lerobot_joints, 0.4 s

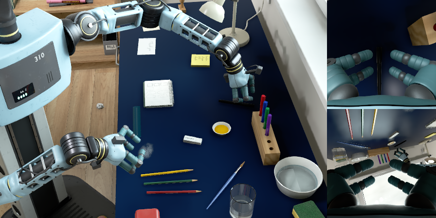R joints 29 15 -41 112 53 -65 -91, 451 102 159, 25 82 -52, -87 43 26, 24, tips 19 -20 109, 19 21 109, -19 20 109, -19 -20 109. L joints 28 81 -41 76 -103 53 -70, 489 612 40, 37 17 -91, 42 -91 0, 28, tips 19 22 110, 19 -22 109, -19 -23 109, -19 23 109. Torso joints 614. Camera 1162 -536 1150, -52 54 -66, 74 67 -4
{"right_j1.pos": 29.0, "right_j2.pos": 15.1, "right_j3.pos": -41.4, "right_j4.pos": 112.1, "right_j5.pos": 53.5, "right_j6.pos": -64.7, "right_j7.pos": -91.0, "right_grip.pos": 22, "right_thumb_x.pos": 18.6, "right_thumb_y.pos": -20.2, "right_thumb_z.pos": 109.0, "right_index_x.pos": 18.6, "right_index_y.pos": 20.5, "right_index_z.pos": 108.6, "right_middle_x.pos": -18.6, "right_middle_y.pos": 20.0, "right_middle_z.pos": 108.9, "right_ring_x.pos": -18.6, "right_ring_y.pos": -20.3, "right_ring_z.pos": 108.6, "left_j1.pos": 28.0, "left_j2.pos": 80.7, "left_j3.pos": -40.5, "left_j4.pos": 76.0, "left_j5.pos": -103.5, "left_j6.pos": 53.3, "left_j7.pos": -69.5, "left_grip.pos": 25, "left_thumb_x.pos": 18.5, "left_thumb_y.pos": 22.0, "left_thumb_z.pos": 109.6, "left_index_x.pos": 18.6, "left_index_y.pos": -22.2, "left_index_z.pos": 109.3, "left_middle_x.pos": -18.6, "left_middle_y.pos": -23.1, "left_middle_z.pos": 109.4, "left_ring_x.pos": -18.6, "left_ring_y.pos": 22.8, "left_ring_z.pos": 109.4, "t1.pos": 614.4}

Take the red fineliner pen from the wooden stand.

{"right_j1.pos": 32.7, "right_j2.pos": 8.4, "right_j3.pos": -44.5, "right_j4.pos": 100.1, "right_j5.pos": 50.3, "right_j6.pos": -62.8, "right_j7.pos": -89.8, "right_grip.pos": 22, "right_thumb_x.pos": 18.6, "right_thumb_y.pos": -19.7, "right_thumb_z.pos": 108.7, "right_index_x.pos": 18.6, "right_index_y.pos": 20.6, "right_index_z.pos": 108.7, "right_middle_x.pos": -18.6, "right_middle_y.pos": 20.2, "right_middle_z.pos": 109.1, "right_ring_x.pos": -18.6, "right_ring_y.pos": -20.2, "right_ring_z.pos": 108.6, "left_j1.pos": 38.8, "left_j2.pos": 76.8, "left_j3.pos": -36.2, "left_j4.pos": 77.0, "left_j5.pos": -105.6, "left_j6.pos": 65.3, "left_j7.pos": -78.5, "left_grip.pos": 25, "left_thumb_x.pos": 18.6, "left_thumb_y.pos": 22.1, "left_thumb_z.pos": 109.5, "left_index_x.pos": 18.6, "left_index_y.pos": -22.3, "left_index_z.pos": 109.2, "left_middle_x.pos": -18.6, "left_middle_y.pos": -21.9, "left_middle_z.pos": 109.3, "left_ring_x.pos": -18.6, "left_ring_y.pos": 22.9, "left_ring_z.pos": 109.6, "t1.pos": 614.4}
